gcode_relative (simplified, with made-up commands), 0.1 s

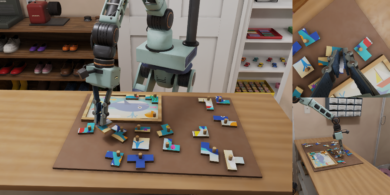R 657 56 90, 27 0 -96, 2 -100 0, 10. Base. Camera 1217 507 618, -76 -37 -54, -44 90 0

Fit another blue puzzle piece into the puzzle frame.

G91 G1 X-20.4 Y2.1 Z0.2 A0.2 B0.1 C11.0 S0.0
